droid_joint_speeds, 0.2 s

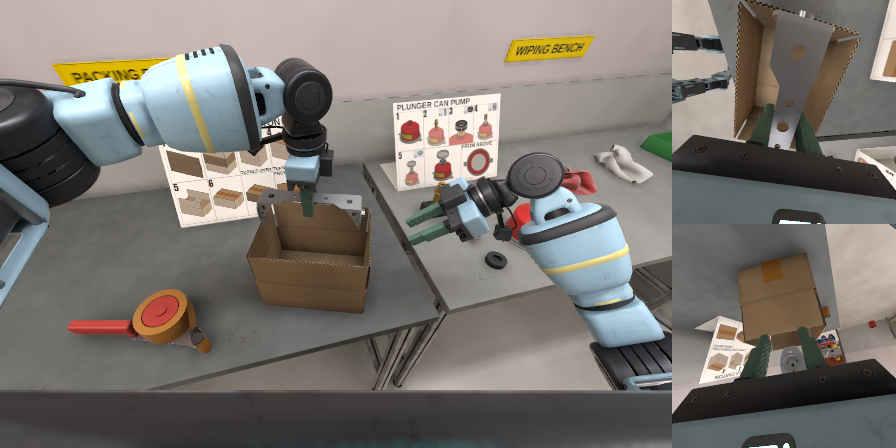R joints 44 33 -21 104 86 -91 -42, 447 -154 220, 7 74 -67, -100 10 0, 39. L joints 107 16 -94 82 100 -91 -30, 475 54 263, 0 1 -100, 100 -10 0, 28. Torso joints 519. Base. Head 0 45. Camera 85 3 596, 71 0 -70, 0 -100 0

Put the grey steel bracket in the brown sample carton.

[-0.02, 0.01, 0.00, 0.10, -0.01, 0.01, 0.07, 0.65, 0.02, 0.07, 0.01, 0.14, 0.00, 0.01, 0.07, 1.00, 0.000, 0.002, -0.001, 0.00, 0.00, 0.00]
